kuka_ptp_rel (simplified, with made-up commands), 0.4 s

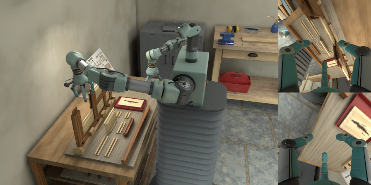R joints 69 77 -83 134 108 -101 88, 325 -352 976, 0 0 -100, 100 1 0, 72, tips 0 -44 147, 38 22 146, -38 22 147. L joints 103 18 -97 52 -119 125 -9, 614 167 1158, -11 0 -99, 99 1 -11, 86, tips 0 50 146, 45 -26 146, -45 -26 146. Torso joints 462. Base. Camera -71 1362 2012, 24 -81 -53, -96 -27 -3

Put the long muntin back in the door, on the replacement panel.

R: PTP_REL {A1 -0.06, A2 0.10, A3 0.03, A4 -0.15, A5 -0.01, A6 0.14, A7 -0.31}
R: GRIP(71.3)
L: PTP_REL {A1 -2.88, A2 10.17, A3 8.99, A4 30.22, A5 -3.74, A6 -1.10, A7 21.12}
L: GRIP(84.3)
